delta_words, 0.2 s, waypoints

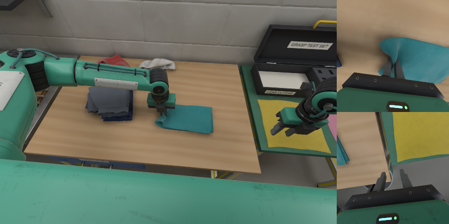R 398 509 243, 0 100 1, 100 0 -9, 40. L -20 615 389, 8 100 0, 99 -8 -10, 9. Base. Head 5 57. Camera 1439, 0 84 54, 100 0 0

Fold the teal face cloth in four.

R right 0 L right 9 up 17 near 1 tipleft 2 close 4 B500500500
